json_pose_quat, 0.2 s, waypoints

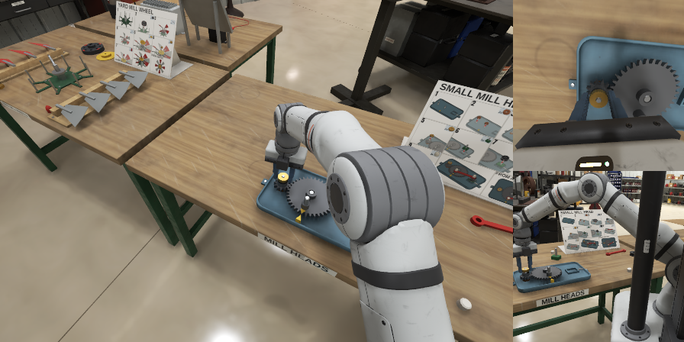R 243 644 69, 0 0 -100, 72 -69 0, 36. Base. Head 65 49. Camera -44 221 669, 28 60 -75, 91 -42 0
{"arm": {"position": [0.243, 0.644, 0.069], "rotation": [0.000, -0.920, -0.392, -0.001], "gripper": 0.036}, "base": [0.000, 0.000, 0.000], "head": [1.139, 0.850]}

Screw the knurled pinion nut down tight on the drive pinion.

{"arm": {"rotation": [0.000, -0.921, -0.390, -0.001], "gripper": 0.027}}
